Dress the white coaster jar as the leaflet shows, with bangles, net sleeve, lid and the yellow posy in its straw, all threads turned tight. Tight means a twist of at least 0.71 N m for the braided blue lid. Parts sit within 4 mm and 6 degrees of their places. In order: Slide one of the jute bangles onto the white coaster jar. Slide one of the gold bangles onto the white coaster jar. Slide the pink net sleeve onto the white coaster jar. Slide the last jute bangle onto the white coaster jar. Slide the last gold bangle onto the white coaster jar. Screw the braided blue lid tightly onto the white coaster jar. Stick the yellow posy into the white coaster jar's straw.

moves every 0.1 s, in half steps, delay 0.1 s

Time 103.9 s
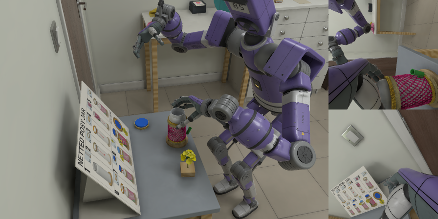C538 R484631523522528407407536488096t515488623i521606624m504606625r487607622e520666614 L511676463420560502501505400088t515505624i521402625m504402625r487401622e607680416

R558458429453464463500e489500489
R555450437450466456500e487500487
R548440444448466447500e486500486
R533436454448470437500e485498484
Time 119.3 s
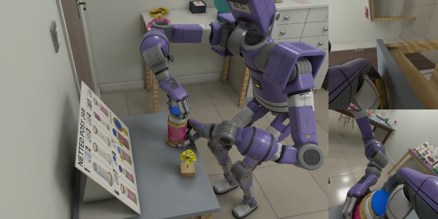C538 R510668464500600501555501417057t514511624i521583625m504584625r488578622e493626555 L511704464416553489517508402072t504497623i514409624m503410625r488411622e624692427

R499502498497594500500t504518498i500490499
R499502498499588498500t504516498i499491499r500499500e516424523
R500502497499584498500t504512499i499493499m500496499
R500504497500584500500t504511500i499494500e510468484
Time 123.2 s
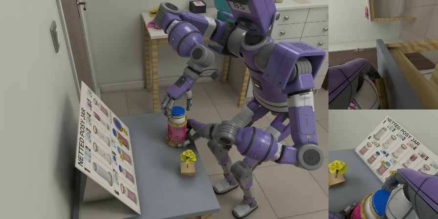C538 R511668463500600500425500433072t515503624i521590625m504590625r487591622e497609550 L511704464416553490517508402072t504496623i514409624m503410625r488411622e623692427

R493502501500398497500
R492502499500410497500
R492502499499418498500
R492502499499426498500
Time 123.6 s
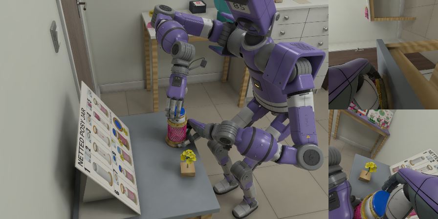C538 R511668464500600500488500401072t515503624i521590625m504590625r487591622e494616561 L511704464416553490517508402072t504496623i514409624m503410625r488411622e623692427

R494502499499446498500
R496504498499474498500
hold
R496502498
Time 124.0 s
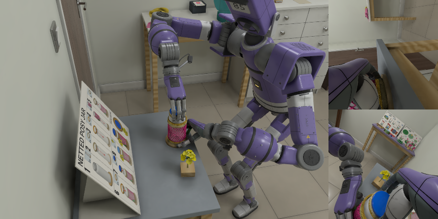C538 R510668464501600499519499402072t515503624i521590625m504590625r487591622e493621561 L511704464416553490517508402072t504496623i514409624m503410625r488411622e623692427

Rt500505500i500495500m500494500r500495500
Rt500511500i500489500m500489500r500489500
Rt500512500i500489500m500488500r500488500
Rt500502500i500499500m500499500r500495500
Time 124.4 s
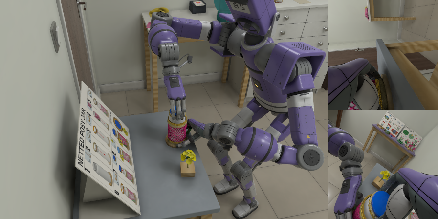C538 R510668464501600499519499402058t515510625i521583626m504583626r487581622e493621561 L511704464416553490517508402072t504496623i514409624m503410625r488411622e623692427

Rt501516498i500493499m500497499
Rt502532494i499484498m500492498
Rt503540490i499478496m500488497
Ri499478497
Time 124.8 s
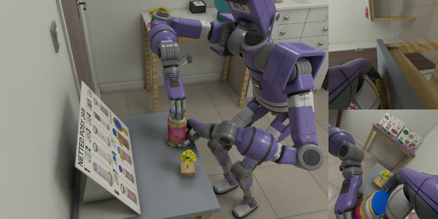C538 R510668464501600499519499402055t515513624i521583625m504584625r487581622e493621561 L511704464416553490517508402072t504496623i514409624m503410625r488411622e623692427

R496502498502512499500t503541488i499474495m501483497r500495500e503484498
R496502498502534499500
R498504497501556502500t503539489i499475495
R498504497500572500500t503537490i499476496m500484497r500494499
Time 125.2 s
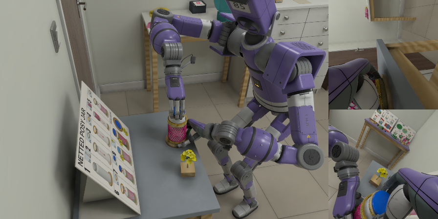C538 R510668464500600500497500400055t515513624i521582625m504584625r487577622e494616561 L511704464416553490517508402072t504496623i514409624m503410625r488411622e623692427

R498506497500586500500t502532493i499479497m500485498r500495499
R498506497502592499500t502530494i499481498m501486498e517458454
R498506497502594499500t502528495i499482498m501487498
R499506498500594500500t501526495r501497500
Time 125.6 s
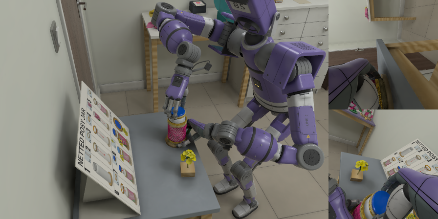C538 R510668463500600500438500422055t515513625i521582625m504584625r487576622e497608552 L511704464416553490517508402072t504496623i514409624m503410625r488411622e623692427

R499506498500596500500i499483498m500488498e528476417
R499508498502594499500t502528495i499482498m501487498
R499508498502590499500t502532493i499479497m501486497e536488416
R500508497502576499500t502533492e531494432
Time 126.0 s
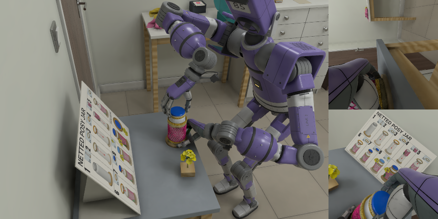C538 R510669463499600498402499478055t515513624i521582626m504584625r487576622e504604536 L511704464416553490517508402072t504496623i514409624m503410625r488411622e623692427

R502508499502554499500t502534492i499478496m500485497
R502508499502528499500
hold
hold
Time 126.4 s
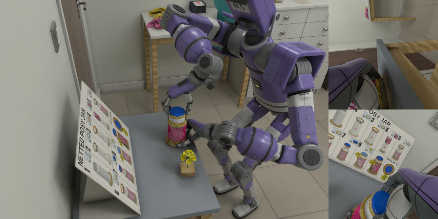C538 R510669463498600499400498503055t515513624i522582625m504584625r487576622e507604530 L511704464416553490517508402072t504496623i514409624m503410625r488411622e623692427

R502508499502514496500
R502508499502528496500t502532492
R502508499502538496500
R502508499500546497500
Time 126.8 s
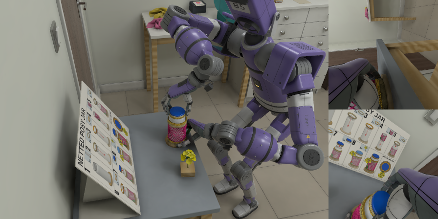C538 R510669463499600499402499520055t515513624i522582625m504584625r487576622e508605526 L511704464416553490517508402072t504496623i514409624m503410625r488411622e623692427

R502508499500552497500t502532493i498479497m501486497
R503506498502552496500e512530463
R503506498502546496500t506531494i498480497r500496499
R504508499502536496500t509530494i498481497
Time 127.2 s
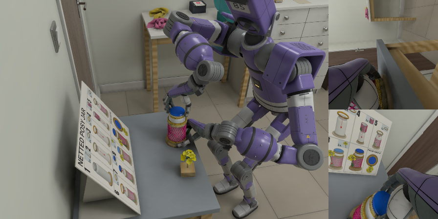C538 R509669462498600499415499552055t509513624i523582626m505585625r487578622e511609520 L511704464416553490516508402072t504496623i514409624m503409625r488411622e623692426

R504506499500520497500t512529494
hold
Rt514528495i496481497 Lt511498501
R504506499502504496500 Lt511497501m501503500
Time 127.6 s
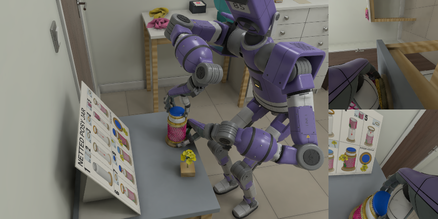C538 R509669462498600499419499558055t509513624i523582626m505585625r487577622e511610519 L511704464416553491516508402072t504496623i514409624m503409625r488411622e623692426

R504506499502506496500t516529494
R506506498502514496500 Lt511498502
R505506496502520496500
R503506498500524497500t516530494i496480497
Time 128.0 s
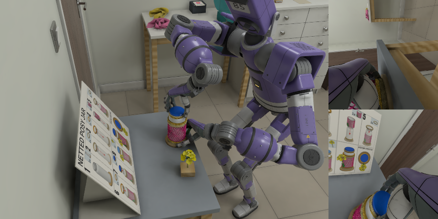C538 R509669463498600500422498563055t510513624i523582625m505585625r487577622e512610517 L511704464416553491516508402072t503496623i514409624m502410625r488411622e623692426

R503506498499524496500t517531493m499485497
R505506496499518496500 Lt512496501i507504502m502504500
Rt519531493i496479497 Lt512494501i507505502
Lt512493501
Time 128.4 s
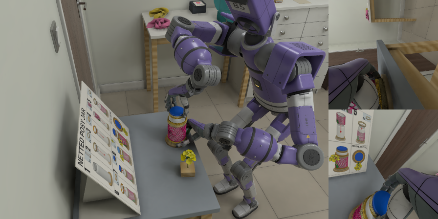C538 R509669463498600499428499569055t510513624i523583626m505585625r487577622e512611517 L511704464416553491515508402071t503496623i514409624m503410625r488411622e623692426

Lt511495502
Rt513524496i497484498m499488498r500497499 Lt511497502i507504502
R503506498500498497500t496506500i500495500m500496500r500499500 Li507503501m501503500
R502504499500492500500t491498500i501501500m501501500r500501500 Lt512498501
